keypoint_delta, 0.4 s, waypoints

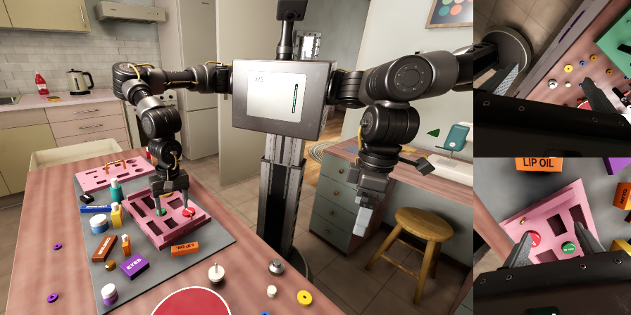R -200 466 596, 0 100 0, -86 0 -50, 73. L 286 330 411, 0 100 0, -46 0 -89, 110. Base. Camera 1413, 1 43 90, 100 -2 0

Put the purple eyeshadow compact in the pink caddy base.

R435520376482500525521500477 L500500500 B500500500
